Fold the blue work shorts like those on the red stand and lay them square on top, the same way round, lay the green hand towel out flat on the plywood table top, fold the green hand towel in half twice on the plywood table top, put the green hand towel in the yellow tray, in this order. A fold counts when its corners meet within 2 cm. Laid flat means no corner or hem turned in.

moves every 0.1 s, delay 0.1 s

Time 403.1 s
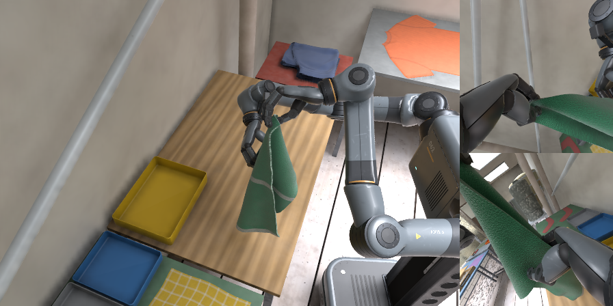C549 R529710425564541435426509433023t517525623i525566624m506564624r486564621e599717494 L526657413443572461580538454000t516457621i524445624m506445624r487450621e579680345

R498499498t500504500i500496500m500495500r500494500
R498500499t500504500i500496500m500495500r501494500
R498500499t500504500i500496500m500495500r501494500
R499500499t500504500i500496500m500495500r501494500
R499500499t500504500i500495500m500495500r501494500
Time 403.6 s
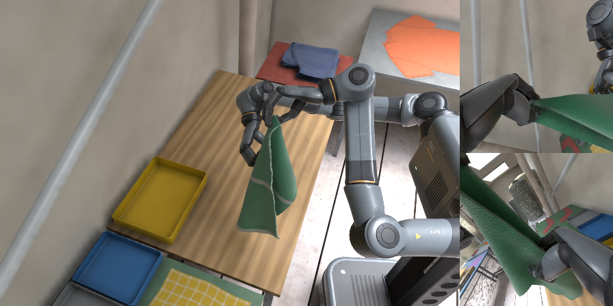C549 R528709424564541435426509433010t517531623i525560625m506556625r487555621e598716493 L526657413443572461580538454000t516457621i524445624m506445624r487450621e579680345

Rt500504500i500495500m500495500r501494499
Rt500504500i500495500m500495500
Rt500505500i500495500m500495500
Rt500506500i499494500r500499500
Ri499494499
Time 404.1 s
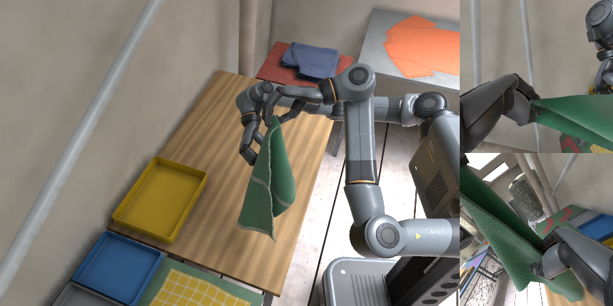C549 R527710424564541435426509433002t516533624i524554625m506551626r487548621e598716492 L526657413443572461580538454000t516457621i524445624m506445624r487450621e579680345

Rt501512497i499494498m500495498
Rt503527490i499485494m500490495
Rt505540480i498478489m500486491
Rt506543477i498476488m500484491
hold
